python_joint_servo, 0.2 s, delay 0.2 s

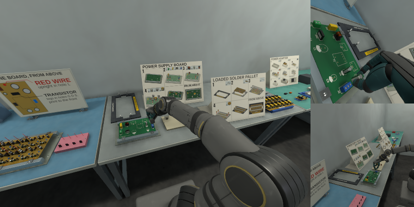R joints -50 -16 -45 118 2 34 -23, 458 44 81, 7 0 -100, 92 39 7, 3, tips 13 28 104, 14 49 105, 6 37 54. Torso joints 340. Base. Camera 23 136 528, 78 -21 -59, -26 -97 0
arm.servo_j([-0.871, -0.271, -0.787, 2.065, 0.040, 0.586, -0.401])
arm.gripper.move(0.003)
arm.move_thumb(0.013, 0.028, 0.104)
arm.move_index(0.014, 0.049, 0.105)
arm.move_middle(0.006, 0.037, 0.054)
torso.move(0.340)
base.move(0.000, 0.000, 0.000)

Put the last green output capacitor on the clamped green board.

arm.servo_j([-0.950, -0.262, -0.826, 2.106, 0.121, 0.620, -0.521])
arm.gripper.move(0.000)
arm.move_thumb(0.014, 0.035, 0.102)
arm.move_index(0.014, 0.043, 0.103)
